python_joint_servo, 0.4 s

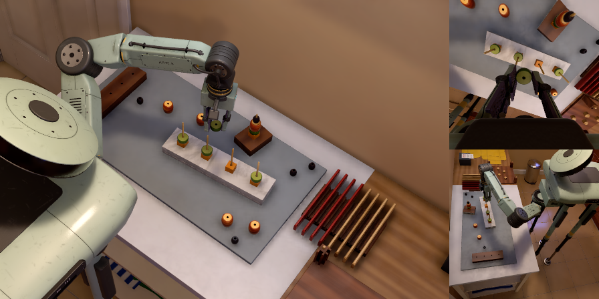R joints -50 115 67 110 -122 -101 -94, 612 -86 214, -1 1 -100, 44 -90 -1, 29. Torso joints 592. Base. Camera -278 -679 1649, 48 30 -82, 60 -80 6
arm.servo_j([-0.880, 2.005, 1.169, 1.927, -2.128, -1.766, -1.644])
arm.gripper.move(0.029)
torso.move(0.592)
base.move(0.000, 0.000, 0.000)

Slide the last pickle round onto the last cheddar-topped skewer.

arm.servo_j([-0.719, 1.987, 1.220, 1.882, -2.083, -1.749, -1.737])
arm.gripper.move(0.027)
